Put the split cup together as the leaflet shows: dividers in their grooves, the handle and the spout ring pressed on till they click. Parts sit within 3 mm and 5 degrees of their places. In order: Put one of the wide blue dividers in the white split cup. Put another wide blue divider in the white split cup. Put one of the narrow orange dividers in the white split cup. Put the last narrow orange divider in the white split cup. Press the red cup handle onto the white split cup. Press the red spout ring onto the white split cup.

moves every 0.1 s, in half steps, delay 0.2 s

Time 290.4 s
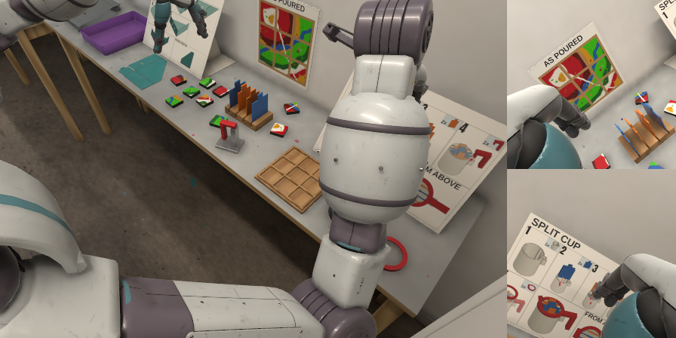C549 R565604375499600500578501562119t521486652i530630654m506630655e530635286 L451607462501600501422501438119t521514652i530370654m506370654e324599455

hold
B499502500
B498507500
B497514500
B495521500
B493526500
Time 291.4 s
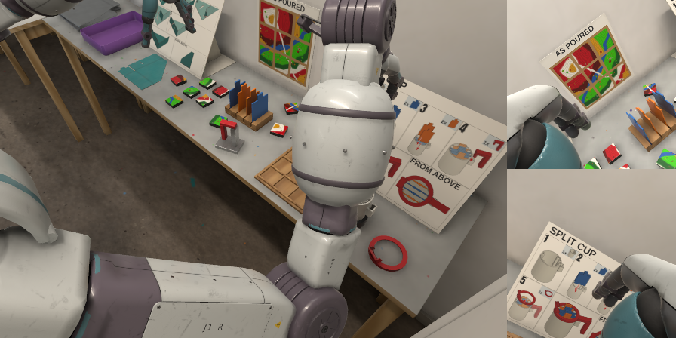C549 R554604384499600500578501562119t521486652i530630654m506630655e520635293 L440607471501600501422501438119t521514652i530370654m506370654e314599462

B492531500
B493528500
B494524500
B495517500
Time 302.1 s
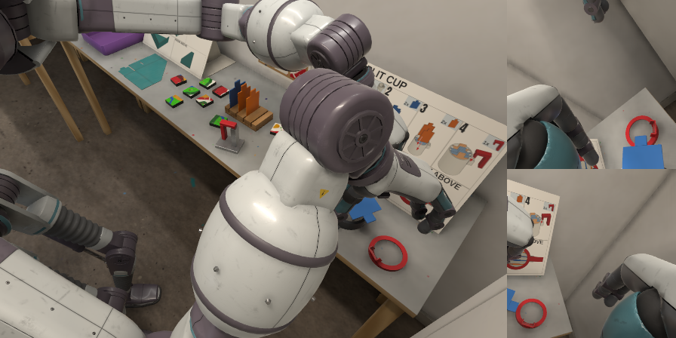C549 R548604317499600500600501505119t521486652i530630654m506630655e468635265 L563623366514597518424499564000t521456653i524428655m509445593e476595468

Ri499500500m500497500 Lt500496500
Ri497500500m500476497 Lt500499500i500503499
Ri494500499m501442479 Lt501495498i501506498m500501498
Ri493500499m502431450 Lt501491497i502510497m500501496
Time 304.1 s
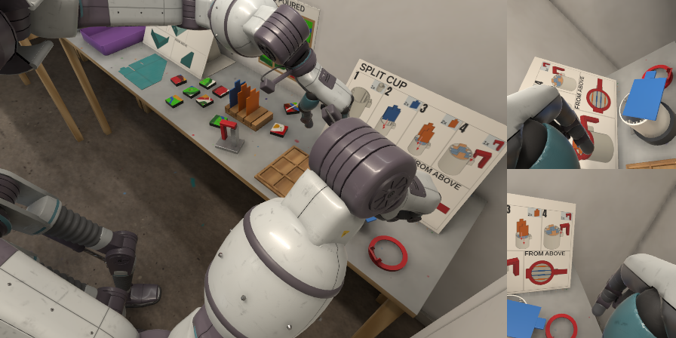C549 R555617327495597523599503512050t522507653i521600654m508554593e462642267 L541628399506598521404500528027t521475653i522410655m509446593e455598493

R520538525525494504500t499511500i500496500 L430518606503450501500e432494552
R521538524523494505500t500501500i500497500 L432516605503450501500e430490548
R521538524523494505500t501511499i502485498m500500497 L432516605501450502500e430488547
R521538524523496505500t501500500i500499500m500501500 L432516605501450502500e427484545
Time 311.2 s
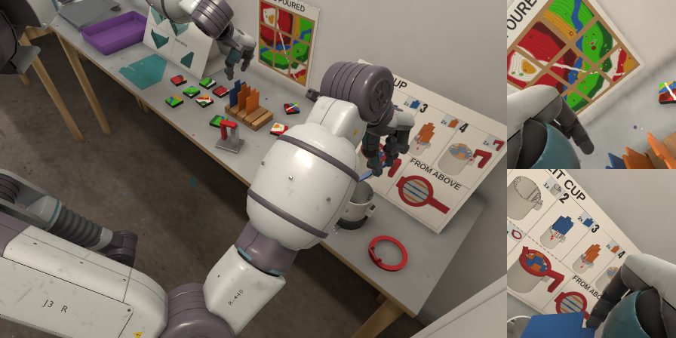C549 R570625364519596479579498561008t521539653i523578655m509556579e478628281 L488643480484598513437499422026t521474653i522410655m509446593e393577528

R486494516488470483500
R484496514489468483500
R481498513489468481500
R482498509491468480500
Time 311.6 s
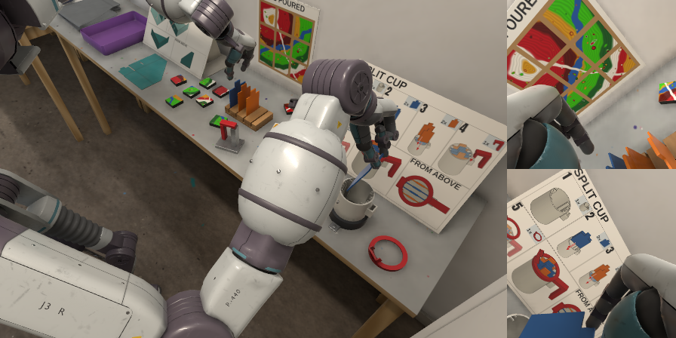C549 R568623368537589473564497577008t521539653i523578655m509556579e478627278 L488643480484598513437499422026t521474653i522410655m509446593e393577528

R484498508494468483500
R484500504495466485500
R483502500496466484500
R482502496498466484500
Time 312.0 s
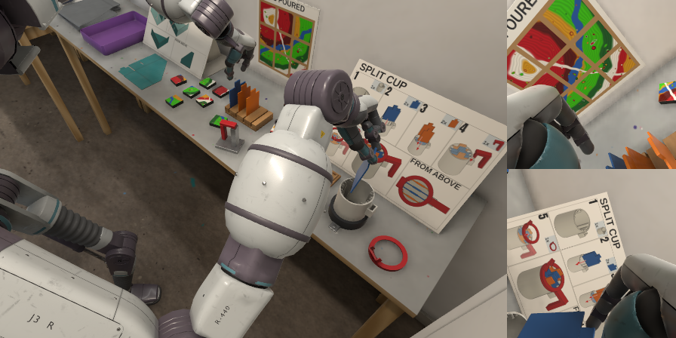C549 R565622371555581478543495590008t521539653i523578655m509556579e476628270 L488643480484598512437499422026t521474653i522410655m509446593e393577528

R485502495499464485500
R491502493498462490500
R497504491500462494500
R500502489501462497500
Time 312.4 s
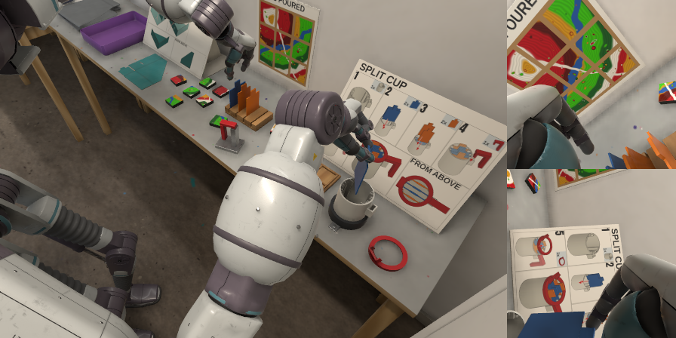C549 R562622371568573492517494598008t521539653i523578655m509556579e471627260 L488643480484598512437499422026t521474653i522410655m509446593e393577528

R502502489501464502500
R505500490501464502500
R507504489501462502500
R507504489501460502500
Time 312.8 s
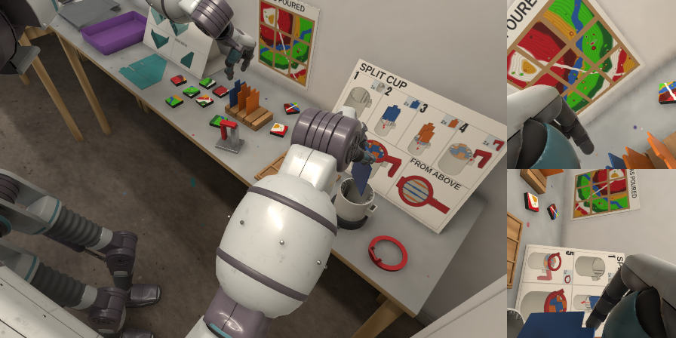C549 R561622370570570511489495599008t521539653i523578655m509556579e470623251 L488643480484598513437499422026t521474653i522410655m509446593e393577528

R507504489501460502500
R505504490501462502500
R505504492501462502500
R506502494501466502500
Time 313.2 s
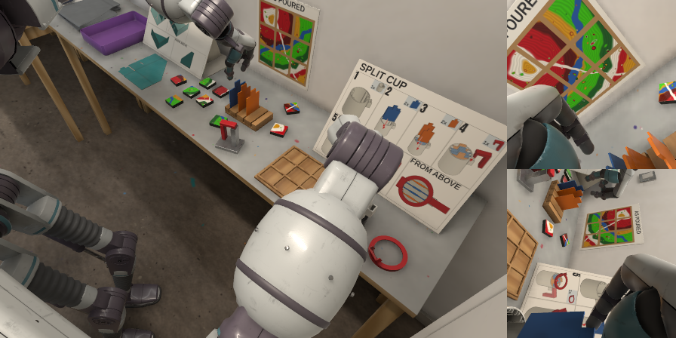C549 R562623369564570531461495592008t521539653i523578655m509556579e471619248 L488643480484598513437500422026t521474653i522410655m509446593e393577528

R505502496500472500500
R502502499498478501500
R502502499499484503500
R502500499499490503500
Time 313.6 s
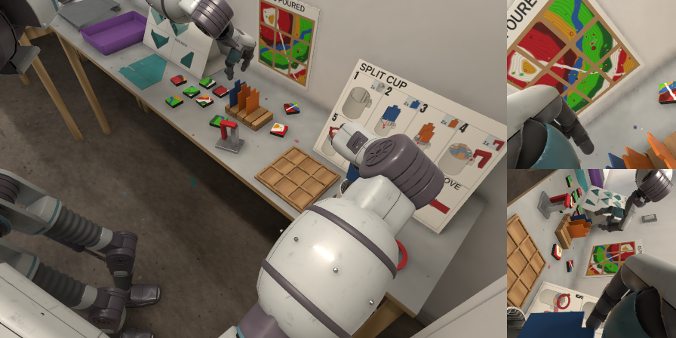C549 R562624368554570546440494580008t521539653i523578655m509556579e473618252 L488643480484598513437500422026t521474653i522410655m509446593e393577528

R502502499500496500500
R500500500
Rt502509498
R500498500498500501500
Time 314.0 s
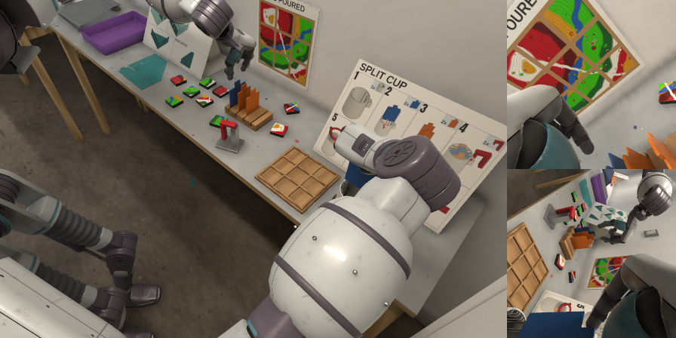C549 R562624368550570551433494574008t521539653i523578655m509556579e475617254 L488643480484598513437500422026t521474653i522410655m509446593e393577528

hold
hold
R503512497503496501500
R504520494505492502500
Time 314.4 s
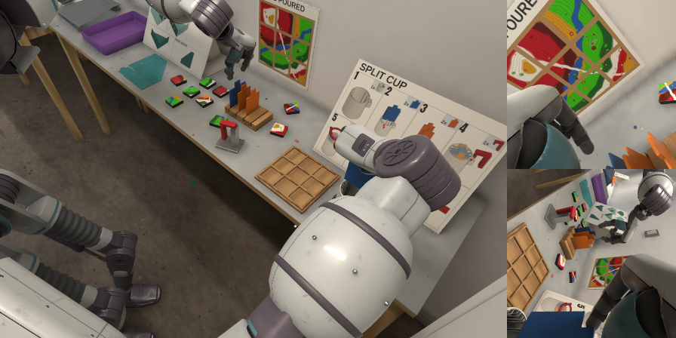C549 R562624368550571550433494574008t522538653i523578655m509556579e475617254 L488643480484598513437500422026t521474653i522410655m509446593e393577528

R505524496
R504520499
R500518500500498500500
R500516500
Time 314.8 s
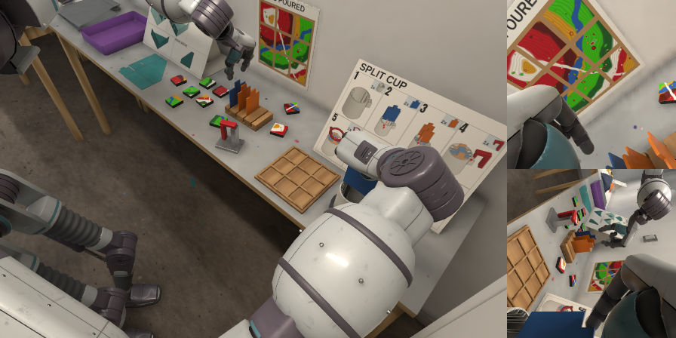C549 R563627368547570554431492572008t522538653i523578655m509556579e475619255 L488643480484598513437499422026t521474653i522410655m509446593e393577528

R500516500e499500496
R500516500
hold
R500502500
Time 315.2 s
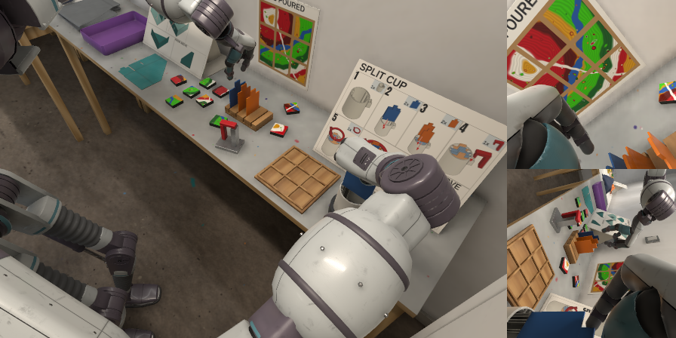C549 R563631368546570554430492571008t522538653i523578655m509556579e474620256 L488643480484598513437499422026t521474653i522410655m509446593e393577528

hold
hold
R500532500
R499562498498502501500
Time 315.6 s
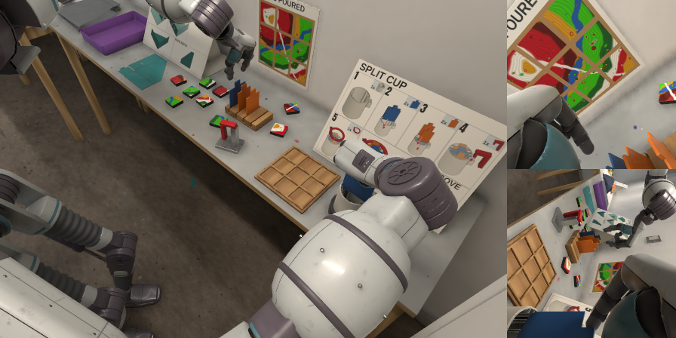C549 R563632368546570554430492571008t522538653i523578655m509556579e474620255 L488643480484598513437500422026t521474653i522410655m509446593e393577528

R499580498
R502576499
R500562500
R498540501
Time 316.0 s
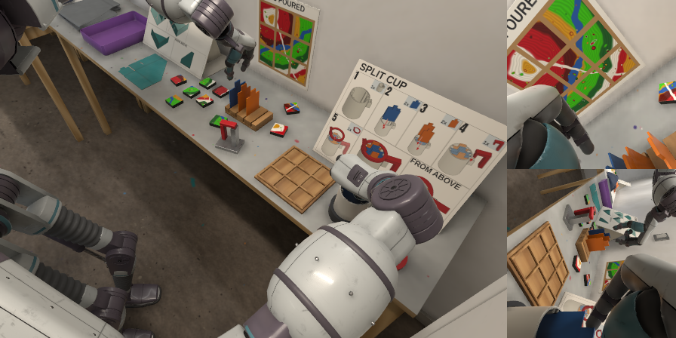C549 R563645368547571553430492571008t522538653i523578655m509556579e472624256 L488643480484598513437500422026t521474653i522410655m509446593e393577528

R498522501e497502499
R498514501
R500504500
R500504500
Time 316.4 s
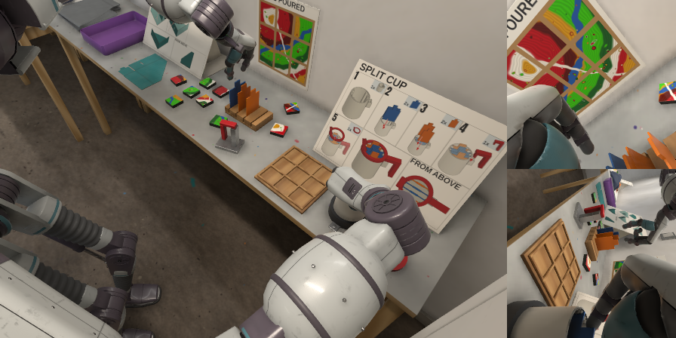C549 R563653368547571553430492571008t522538653i523578655m509556579e469628257 L488643480484598513437500422026t521474653i522410655m509446593e393577528

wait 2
Rt500507499i501492498
R500502500t500502499i500497499
Rt500499500i500501500
hold
Rt500499500i500501500
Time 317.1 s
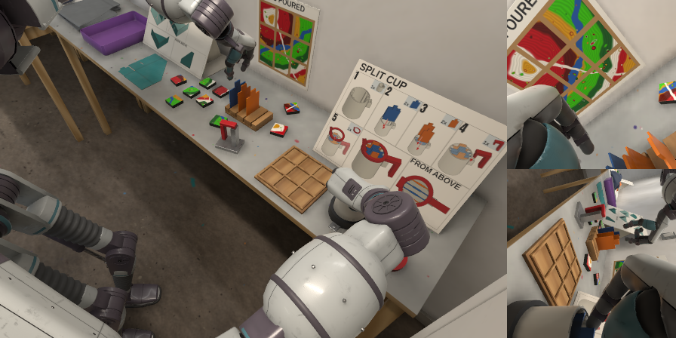C549 R563654368547571553431492572009t522538653i523578655m509556579e469628257 L488643480484598513437500422026t521474653i522410655m509446593e393577528

Ri500501500
Rt501497500i500503500
Rt500494500i499507500m500498503
Rt500491500i499509500m500499504
Rt499492500m500500507
Rm500500508
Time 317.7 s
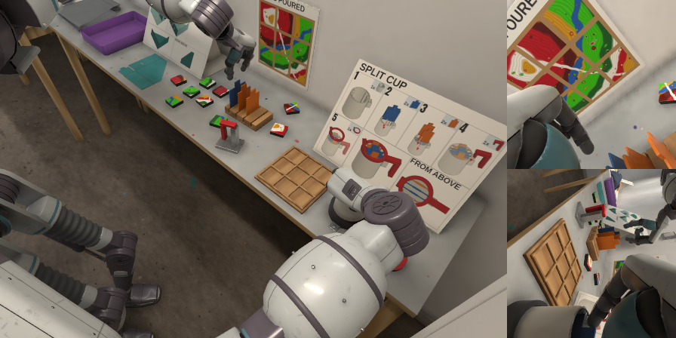C549 R563654368547571553431492572016t522533653i523584655m509555580e469628257 L488643480484598513437499422026t521474653i522410655m509446593e393577528

Rm500500508
Rm500500503
R500496500m500500503
R497470499m500500502
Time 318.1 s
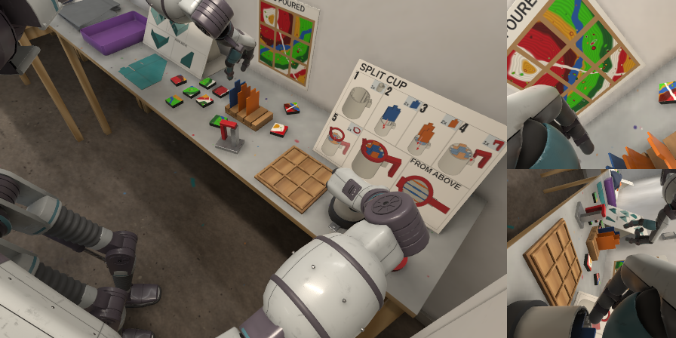C549 R563654368547571553431492572025t521527653i522590655m509555589e469628257 L488643480484598513437499422026t521474653i522410655m509446593e393577528

R494444494
R474436475m500500502
R451444454
R439456437e460488423
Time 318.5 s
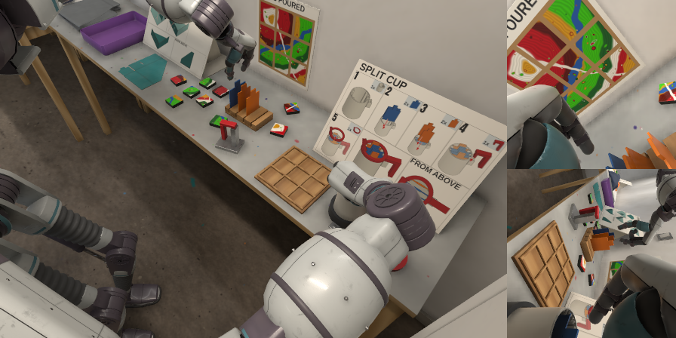C549 R562646367547571553431492572026t521526653i522590655m509555591e470626256 L488643480484598513437499422026t521474653i522410655m509446593e393577528

R433466431e452488420
R431472431e446490422
R431472433e445488424
R431474433
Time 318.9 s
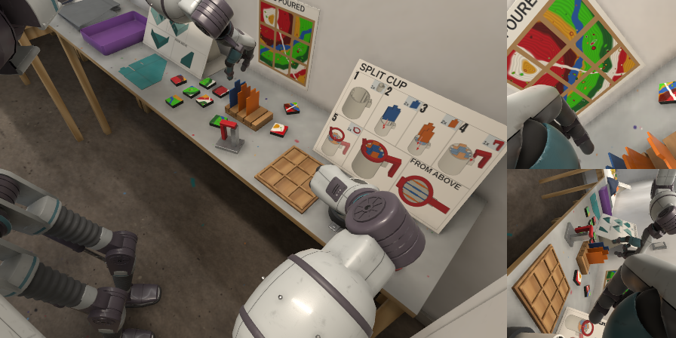C549 R548637354547571553431493572025t521526653i522590655m509554593e462624241 L488643480484598512437499422026t521474653i522410655m509446593e393577528

R431474433
R436474434
R440476441
R448482449
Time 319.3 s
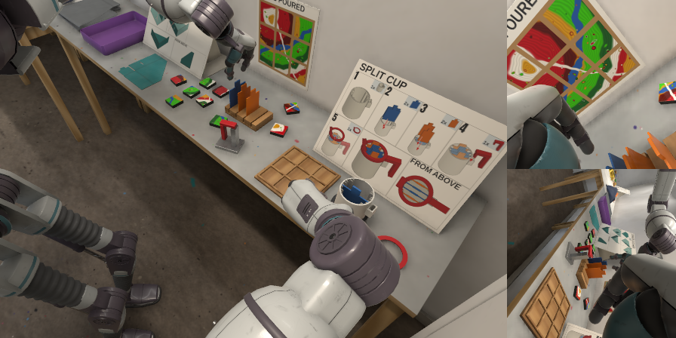C549 R533631339548570553431493572025t521526653i522590655m509554593e450621225 L488643480484598512437499422026t521474653i522410655m509446593e393577528

R457484458
R469488467e469476467
R479492476
R487496488
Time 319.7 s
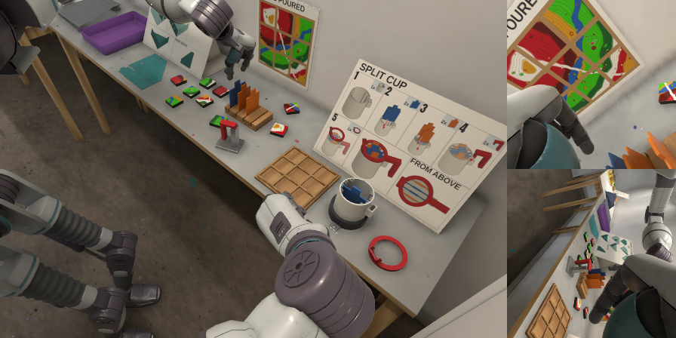C549 R523626329547570553431492572025t521526653i522590655m509554593e438616214 L488643480484598512437499422026t521474653i522410655m509446593e393577528

hold
R502500499
R502500499
L500504500t500498500i500504500
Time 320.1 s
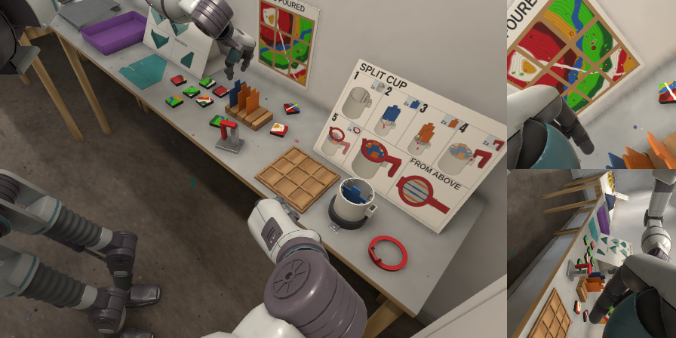C549 R520626327547571553431492572025t521526653i522590655m509555593e435613210 L488643480484598513437499422026t521474653i522410655m509446593e393577528

L502522499502500499500t500495500i500508500
L502540499t500495500
L502542499t500495500i501508500
L500532500t500496500i501508500
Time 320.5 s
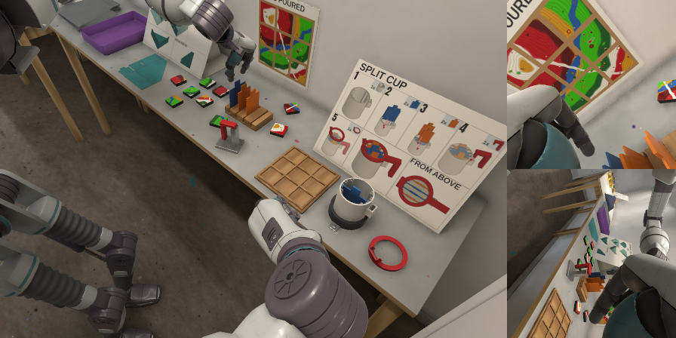C549 R520626327547571553431492572025t521526653i522590655m509554593e435613210 L488646480484598513437500422021t521471653i522415655m509446593e393578528

L499518498t500496500i501508500
Lt500495500i501507500
Lt500495500i501507500
L500500500t500499500i500504499
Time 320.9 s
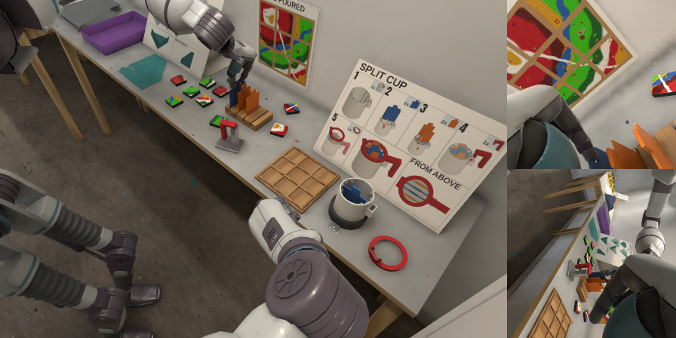C549 R520626327547571553431492572025t521526653i522590655m509554593e435613210 L488652480484598513437500422012t521467653i524424656m509446593e394581527

Lt500495498i501507497m500500498
L500502500500498500500t501492497i502510496m500501496
L500500500t501490497i502510497
Lt501489498m500500496
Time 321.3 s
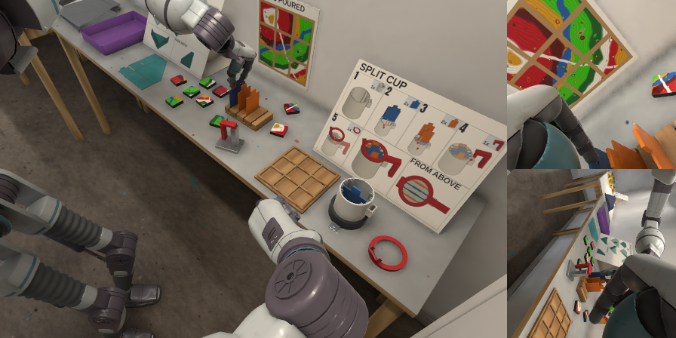C549 R520626327547571553431492572025t521526653i522590655m509554593e435613210 L488652480484598513437500422010t521466653i524426655m509446592e394581527

Lt501490498m500500496
Lm500500496
L500496500i501510497m500500496
L500474500
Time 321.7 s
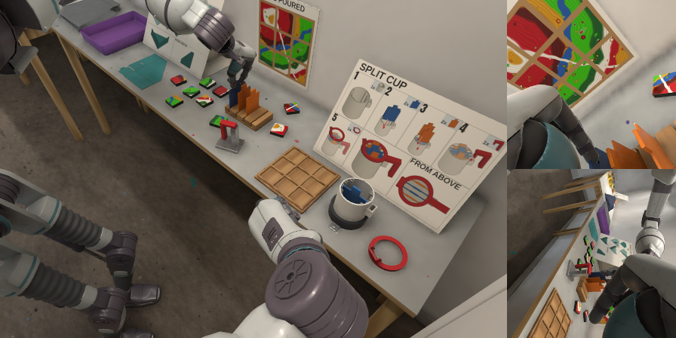C549 R520626327547571553431492572025t521526653i522590655m509554593e435613210 L488652480484598513438500422009t521465653i524426655m509446587e394581527

L500448500m500500496
L503416497500502500500
L504394494500504500500m500500497
L512382485500514500500m500499498
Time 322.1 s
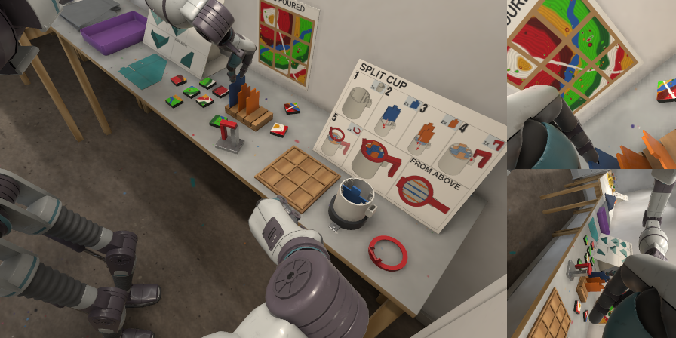C549 R520626327547571553431492572025t521526653i522590655m509554593e435613210 L488644480484598513438500422009t521465653i524426655m509446582e394579528

L520382472498526501500e513478500
L537398449498536501500m500498498e537492495
L554424425498542501500
L569464407498546501500
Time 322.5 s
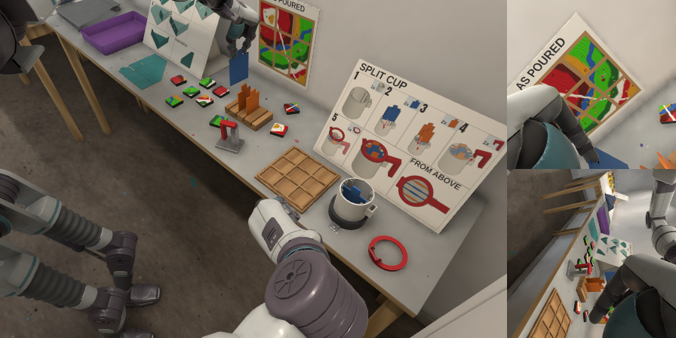C549 R520626327547571553431492572025t521526653i522590655m509554593e435613210 L492619476487598515427501431009t521465653i524426655m509445580e394574528

L575494396498546501500
L578508393498544501500
L577510394497544499500
L574512393497546499500e586534456
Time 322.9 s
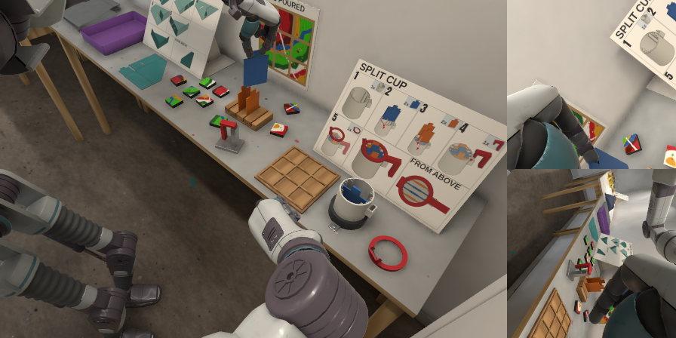C549 R520626327547571553431492572025t521526653i522590655m509555593e435614210 L506613455491598518409500459010t521465653i524426655m509444579e411581523

L575512394497546499500e583528453
L577510394497544499500e580526450
L577512394497544499500e577526447
L577512394497546499500e573524444
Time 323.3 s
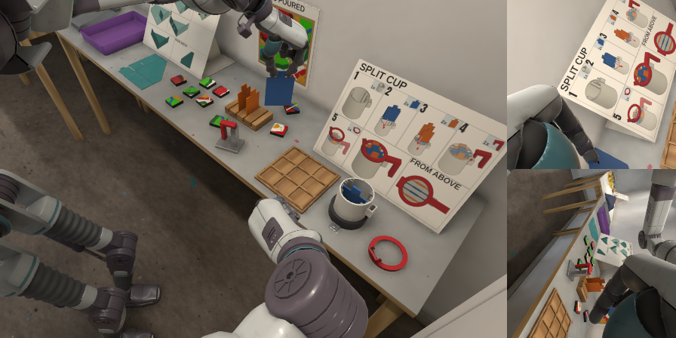C549 R520626327547571553431492572025t521526653i522590655m509554593e435614210 L522614432497598519400499492010t521465653i524426655m509444579e432589513

L577514394497546499500e573522442
L577510396496546499500e569516439
L577512394496546499500e568516435
L577510396497544497500e565512432
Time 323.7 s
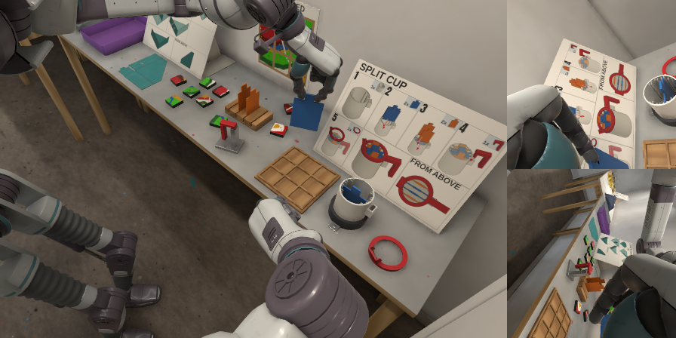C549 R520626327547571553431492572025t521526653i522590655m509555593e435613210 L539616409503598519403498525010t521465653i524426655m509444579e449593500

L574514399497542499500
L569510407496536499500
L560510419496530499500
L550510431497520499500
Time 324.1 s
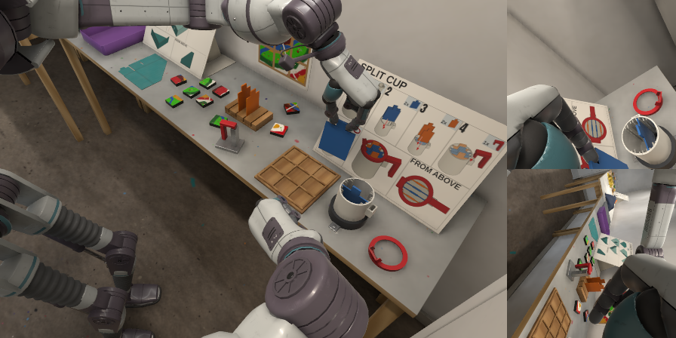C549 R520626327547571553431492572025t521526653i522590655m509554593e435613210 L555618387508598516416497555010t521465653i524426655m509444579e464596485

L542512445499510498500
L530512459499504498500
L520512474
L510508486
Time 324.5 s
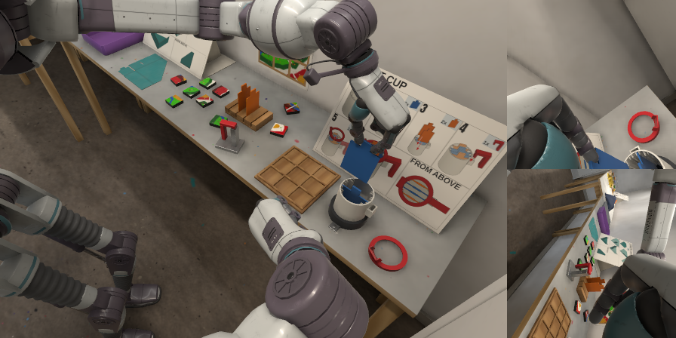C549 R520626327547571553431492572025t521526653i522590655m509555593e435613210 L565620373509598515424498565010t521465653i524426655m509444579e474596471

L505506496
L502502499
hold
hold
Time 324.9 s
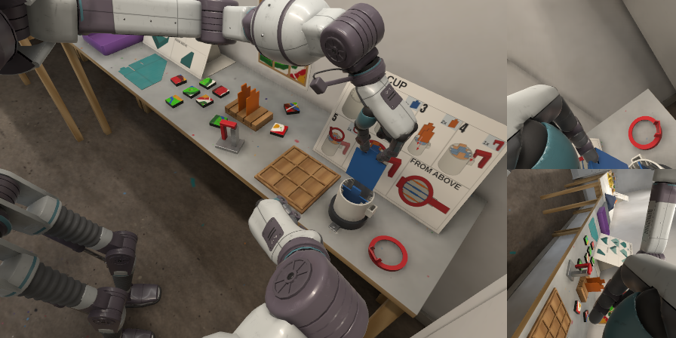C549 R520626327547571553431492572025t521526653i522590655m509555593e435613210 L567621370510598514424498565010t521465653i524426655m509444579e476597467

L502514499497502497500e493504509
L502526499495504493500
L503526501
L500520500
L499516498
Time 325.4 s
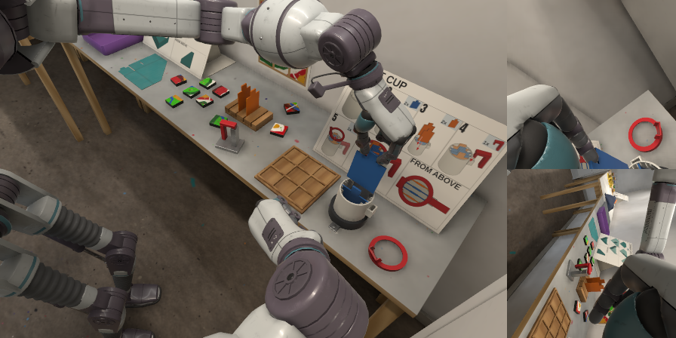C549 R520626327547571553431492572025t521526653i522590655m509555593e435613210 L567624369512598513425501566010t521465653i524426655m509444579e474598468

L499516498
L501516502
L501518502
hold
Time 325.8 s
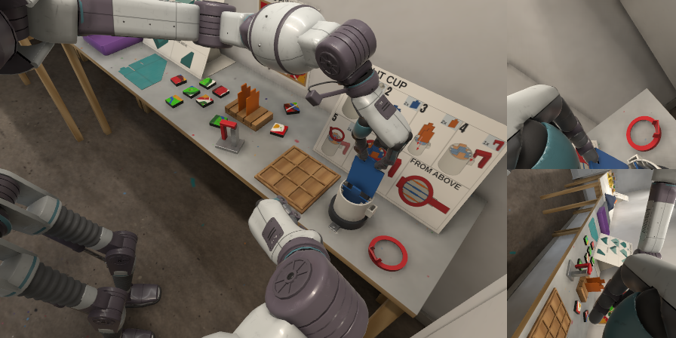C549 R520626327547571553431492572025t521526653i522590655m509555593e435613210 L568628369513598512425502566010t521465653i524426655m509444579e473601468

hold
hold
hold
L500532500
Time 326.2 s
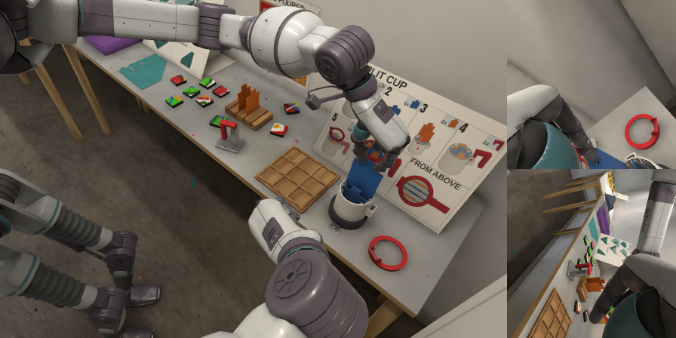C549 R520626327547571553431492572025t521526653i522590655m509555593e435613210 L568630369513598512425502566010t521465653i524426655m509444579e473602469

L498564501502498499500
L498584501
L500576500
L500560500e490522502
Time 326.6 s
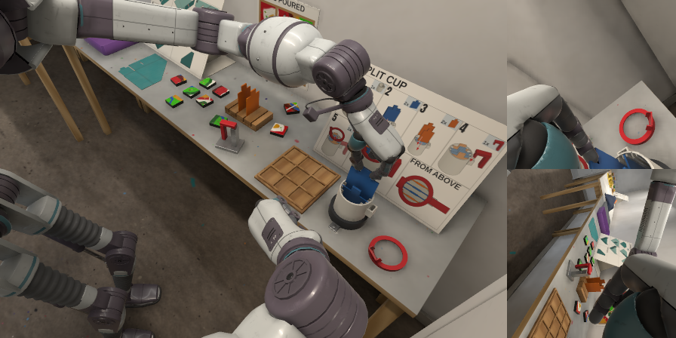C549 R520626327547571553431492572025t521526653i522590655m509554593e435613210 L567639369513598513425501566010t521465653i524426655m509444579e472605468

L500540500
L500522500
L498514501t502491498
hold
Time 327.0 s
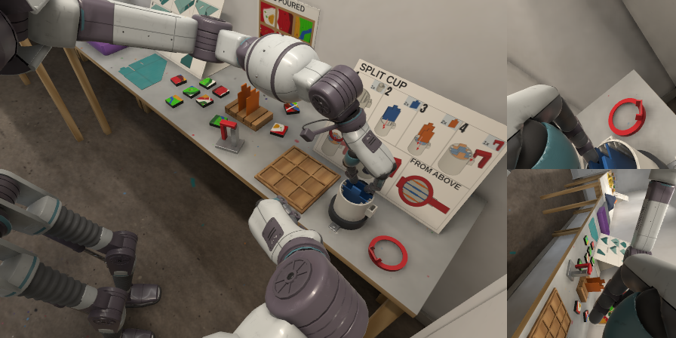C549 R520626327547571553431492572025t521526653i522590655m509555593e435614210 L568650369513598513425501566010t521465653i524426655m509444579e470610468

L500502500
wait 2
L500502500t501493499i501507498
Lt500498499i500503499
L500502500t500501500i500499500
hold
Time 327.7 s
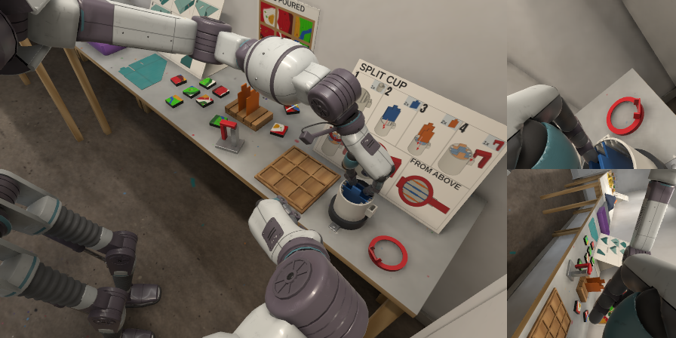C549 R520626327547571553431492572025t521526653i522590655m509555593e435614210 L568652369513598513425502566010t522466653i524426655m509444579e469611468

Lt500501500i500499500
Li500499500
Lt500503500i499497500
L497492503t501507500i499491499m500501503
L491468512t500509500i498484499m500502505
L482448528500498500500m500501510
L460456559500492500500i499493500
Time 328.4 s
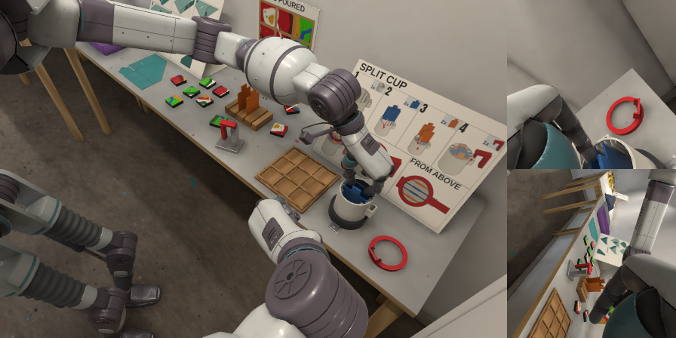C549 R520626327547571553431492572025t521526653i522590655m509554593e435614210 L567651370513598513425502566017t521470653i523422655m509444579e469611468

L439476590501480502500t500500501m500500508
L429490604501462502500t500498500i500501500e435494581
L427494605501446502500t500497500i500501500m500500503e437496572
L428498602503440501500e439498562
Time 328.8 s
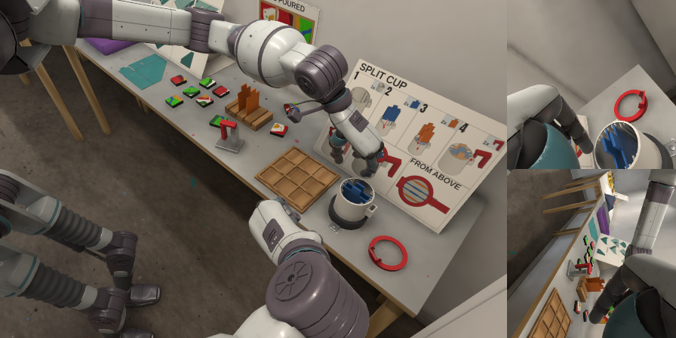C549 R520626327547571553431492572025t521526653i522590655m509555593e435614210 L559643381513598514420502560029t521477653i522409654m509446589e462609479

L428500602503438501500m500500501
L431498603503438501500
L430498606503438503500
L430498606503438503500e451490541
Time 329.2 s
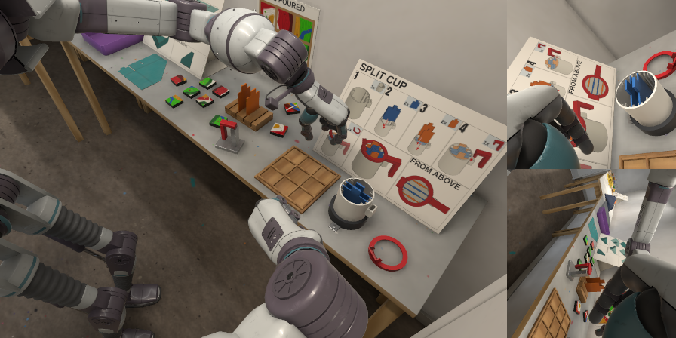C549 R520626327547571553431492572025t521526653i522590655m509554593e435613210 L544642404506598517403502522026t521474653i522410654m509446592e449608494

L430498606503438503500e452486538
L430498606503438503500e452486537
L429498604504438505500e451486535
L429498604504440505500e452486532
